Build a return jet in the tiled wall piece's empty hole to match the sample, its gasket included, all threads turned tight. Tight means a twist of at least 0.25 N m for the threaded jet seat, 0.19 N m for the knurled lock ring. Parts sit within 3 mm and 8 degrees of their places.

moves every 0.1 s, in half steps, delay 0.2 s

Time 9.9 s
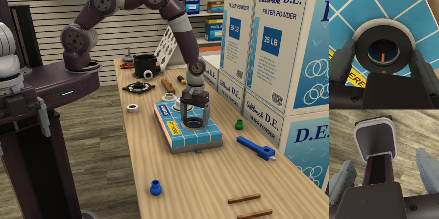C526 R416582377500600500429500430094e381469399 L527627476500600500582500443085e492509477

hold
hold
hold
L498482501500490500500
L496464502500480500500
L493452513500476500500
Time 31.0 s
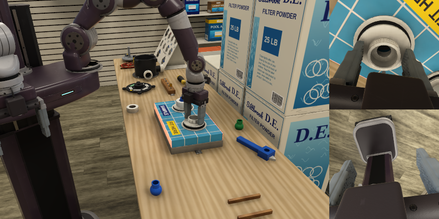C526 R416582377500600500429500430094e381469399 L526624476500600500427500569060e491507477

L498498501501386502500
L496496500501386502500
L496496500502386499500
L497498499502386499500
L497498499500386500500
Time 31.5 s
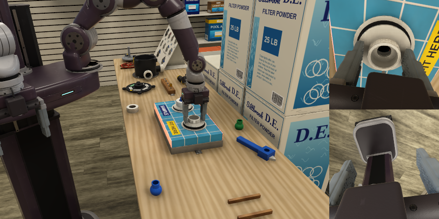C526 R416582377500600500429500430094e381469399 L526624476500600500404500471060e491507477

L497498499500386500500
L496498502502386499500
L496498502502386499500
L497496499500386500500
L497496499500384500500
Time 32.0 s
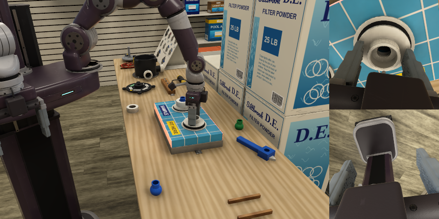C526 R416582377500600500429500430094e381469399 L526625476500600500476500403060e491507477

L497498499500386500500
L497498499500386500500
L498498501500386500500
L496496502502386499500
L496498500502386499500
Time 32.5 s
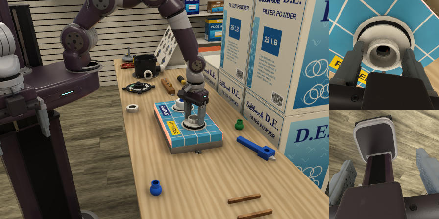C526 R416582377500600500429500430094e381469399 L526624476500600500572500431060e491507477

L497498499500386500500
L497498499500386500500
L498496501502386499500
L497496499502386499500
L497498499502384499500
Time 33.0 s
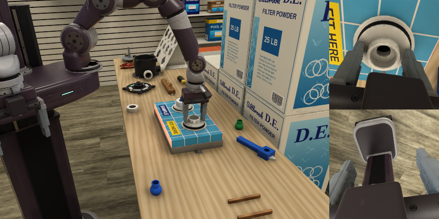C526 R416582377500600500429500430094e381469399 L526624476500600500596500528060e491507477

L496498500502384499500
L496498502502394499500
L498496501500432500500
hold
L497498499
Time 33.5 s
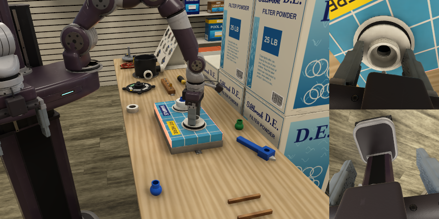C526 R416582377500600500429500430094e381469399 L526624476500600500529500596060e491507477

L496498500499502498460
L496498500499500498460
L497498499502500499460
L497498499500500500490
L497498499500508500490
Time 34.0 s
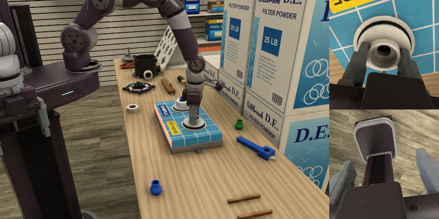C526 R416582377500600500429500430094e381469399 L526624476500600500524500597047e491507477

L498498501500546500490
L498498501500588500500
L498498501500612500500
L498498501500616500500
L498498501497614499500
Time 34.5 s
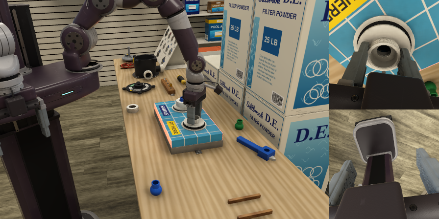C526 R416582377500600500429500430094e381469399 L526624476500600500562500578047e491507477

L498498501498614501500
L498498501498614501500
L498498501498614501500
L498496501498614501500
L498496501500614500500
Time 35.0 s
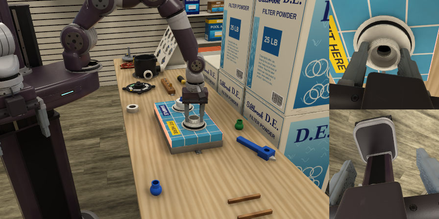C526 R416582377500600500429500430094e381469399 L526625476500600500599500485047e491507477

L498496501500614500500
L498496501498616501500
L498496501498616501500
L498496501500614500500
L498496501499614498500
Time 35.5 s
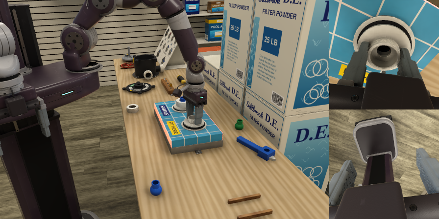C526 R416582377500600500429500430094e381469399 L526625476500600500536500407047e491507477

L500496500497614499500
L500496500497614499500
L500496500498614501500
L499496498498616501500
L499496498498614501500
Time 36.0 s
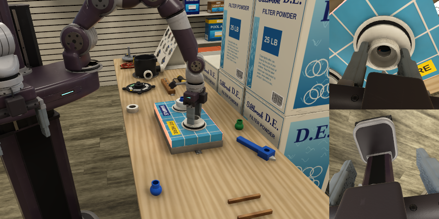C526 R416582377500600500429500430094e381469399 L526625476501600501437501422046e491507477

L497496499498614501500
L497496499498614501500
L497496499499614503500
L497496499499614503500
L497496499499616503500
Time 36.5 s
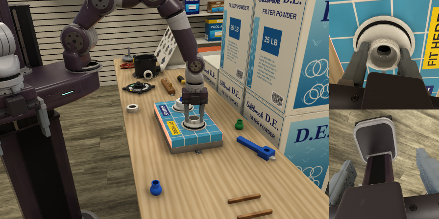C526 R416582377500600500429500430094e381469399 L526625476501600500401501515046e491507477

L497496499499614503500
L497496499499614503500
L497496499500608500500
L497496499500568500500
L497496499500526500500
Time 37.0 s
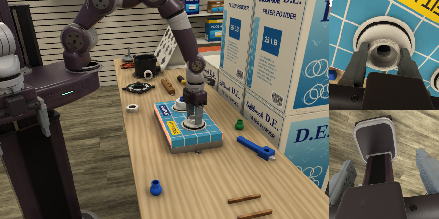C526 R416582377500600500429500430094e381469399 L526625476500600500463500593046e491507477

hold
hold
L497496499500500500514
hold
hold
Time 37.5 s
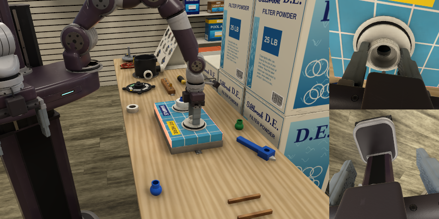C526 R416582377500600500429500430094e381469399 L526625476500600500483500599048e491507477

hold
L496498502500492500500
L496498502500452500500
L498498501502410499500
L497496499502390499500
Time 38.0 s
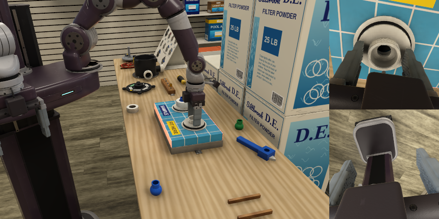C526 R416582377500600500429500430094e381469399 L526625476500600500478500597060e491507477

L497496499502386499500
L497498499500386500500
L497498499500386500500
L496498502500386500500
L496498502502386499500
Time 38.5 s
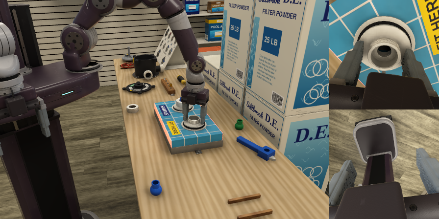C526 R416582377500600500429500430094e381469399 L526625476500600500406500534060e491507477

L497498499502386499500
L497496499500384500500
L497496499500386500500
L496498500500386500500
L496498500500386500500
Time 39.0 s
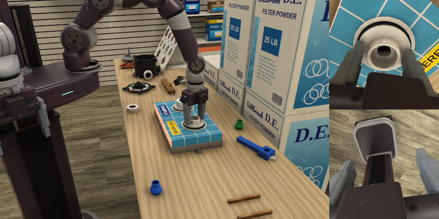C526 R416582377500600500429500430094e381469399 L527625476501600500424500435060e491507477

L496498502500384500500
L498498501501386502500
L497498499500386500500
L497496499502386499500
L497496499502386499500
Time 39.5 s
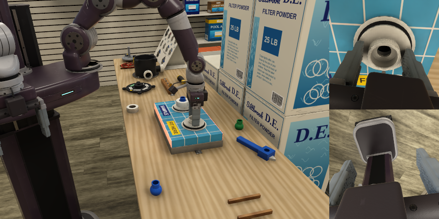C526 R416582377500600500429500430094e381469399 L526625476500600500518500402060e491507477

L497498499500386500500
L498498501500386500500
L498498501500384500500
L498496501502386499500
L496496500502386499500
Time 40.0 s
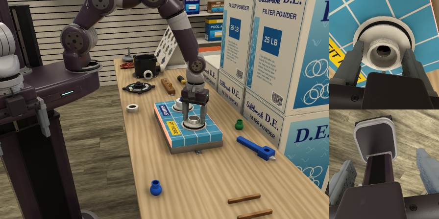C526 R416582377500600500429500430094e381469399 L527625476500600500594500466060e491507477

L497496499502386499500
Re498500501 L497498499502384499500e507496501
L497498499502386499500
L496498500502386499500
L496498502499394498500
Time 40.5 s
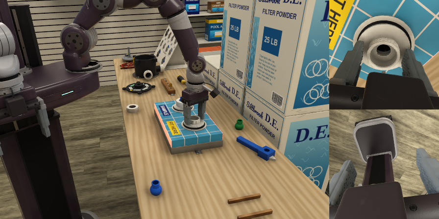C526 R416582377500600500429500430094e381469399 L526625476500600500576500565060e491507477

L498498501499432498500
L497498499500474500500
hold
L497498499500500500460
L498496501500500500460
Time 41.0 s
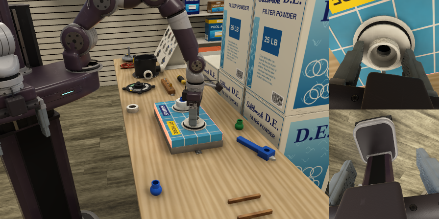C526 R416582377500600500429500430094e381469399 L526625476500600500524500597060e492507477

L496496502500500500460
L496496500502502499490
L496496500500508500490
L496496500500546500490
L496496500500590500500
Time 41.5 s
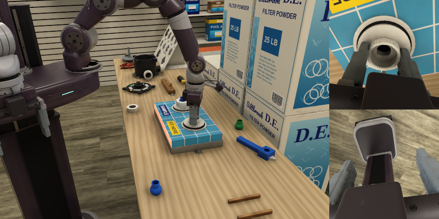C526 R416582377500600500429500430094e381469399 L527625476500600500525500597047e492507477

L496496500500612500500
L496496502500614500500
L496496502498614501500
L496496502498614501500
L498496501498614501500
